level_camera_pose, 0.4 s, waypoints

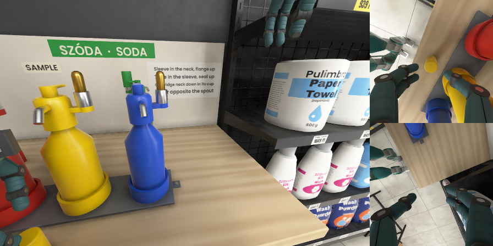R 190 -66 298, -1 100 0, 17 0 98, 59, tips 0 -39 145, 12 38 147, -12 37 147. L -251 200 123, 0 100 0, -53 0 85, 50, tips 0 34 145, 12 -33 146, -12 -33 147. Base. Camera 300, 0 37 93, 100 0 0
R547484325499600500517500598059t500500500i500500500m500500500 L437550281500600500447500585050t500500500i500500500m500500500 B500500500

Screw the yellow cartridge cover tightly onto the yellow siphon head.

R547484325499600500517500599060i500499500 L438559281500600500447500585050i500499500
